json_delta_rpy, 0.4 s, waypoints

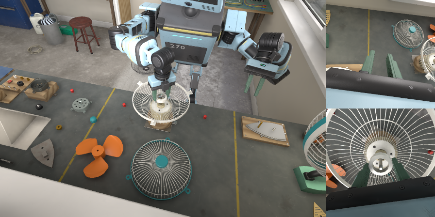R 577 -54 185, 1 0 -100, -60 80 0, 55. L 563 316 296, 69 -15 -71, -21 -98 0, 30. Base. Camera 1164 59 797, -64 -11 -76, -21 98 4

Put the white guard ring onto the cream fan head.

{"right": {"position": {"x": -0.1, "y": 0.3, "z": -38.7}, "rotation": {"roll": 0.1, "pitch": -0.1, "yaw": 0.0}, "grip": 0.41}, "base": {"forward": 0.1, "left": 0.0, "turn_left": 0.0}}
